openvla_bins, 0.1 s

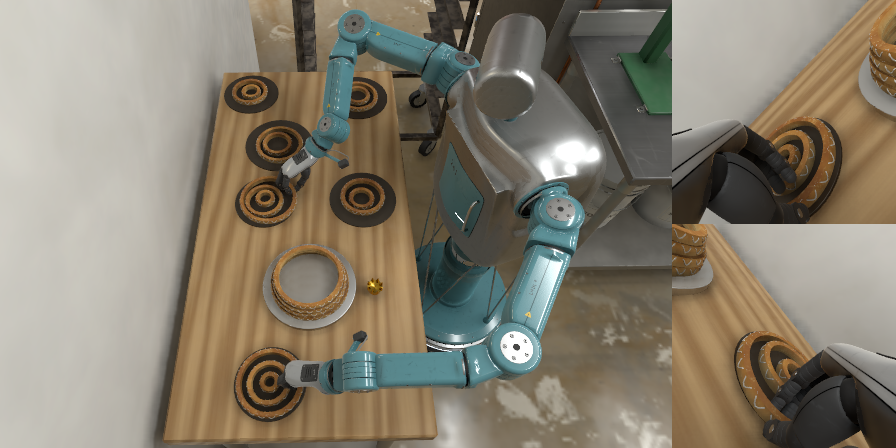R -124 -102 1345, -16 59 79, -90 25 -36, 8, tips 15 36 124, 21 58 125, 4 60 125. L -75 350 1028, -9 52 85, 99 13 3, 22, tips 15 -28 124, 21 -66 125, 4 -65 125. Base. Camera 1976, 1 -54 -84

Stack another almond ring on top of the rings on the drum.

128 128 127 128 127 129 0 128 128 128 128 128 128 128 128 128 128 128 128 128 128 128 60 128 128 128 128 128 128 128 128 128 128 128 128
